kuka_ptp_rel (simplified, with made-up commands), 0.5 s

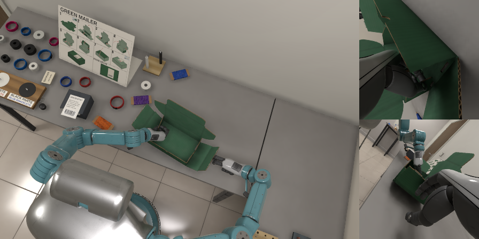R joints 69 48 -69 60 136 -78 -97, 524 -259 72, -2 40 -92, -3 92 40, 43, tips 16 18 124, 21 76 125, 4 77 125. L joints 37 26 -53 115 6 -70 -28, 518 92 34, 65 36 -67, -33 93 18, 0, tips 15 -41 124, 22 -53 119, 4 -53 116. Torso joints 272. Base. Camera 146 -209 1381, 32 17 -93, 58 -81 5

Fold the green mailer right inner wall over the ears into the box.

R: PTP_REL {A1 -4.20, A2 -3.39, A3 2.74, A4 5.79, A5 3.04, A6 6.43, A7 1.81}
R: GRIP(50.5)
R: SET_thumb({thumb_x 0.1, thumb_y -4.2, thumb_z 0.1})
R: SET_index({index_x 0.0, index_y 3.1, index_z 0.1})
R: SET_middle({middle_x 0.0, middle_y 2.0, middle_z 0.0})
L: PTP_REL {A1 0.10, A2 -0.04, A3 0.02, A4 0.01, A5 0.07, A6 -0.10, A7 -0.03}
